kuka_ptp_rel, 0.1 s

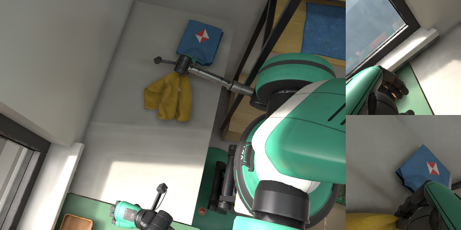R joints -6 12 9 106 -17 -97 77, 353 -404 61, -1 12 -99, 4 -99 -13, 0, tips 13 38 124, 21 49 125, 4 51 127, -12 47 122, -27 49 109. L joints -12 29 -9 130 9 -69 26, 405 215 161, 13 0 -99, -99 1 -13, 28, tips 15 -25 124, 21 -68 126, 4 -68 125, -12 -69 122, -27 -70 110. Torso joints 448. Base. Camera 247 195 1199, 8 -32 -94, -97 -24 0

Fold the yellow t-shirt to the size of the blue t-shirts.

R: PTP_REL {A1 0.26, A2 0.25, A3 0.81, A4 -1.40, A5 0.73, A6 0.77, A7 -0.30}
L: GRIP(27.9)
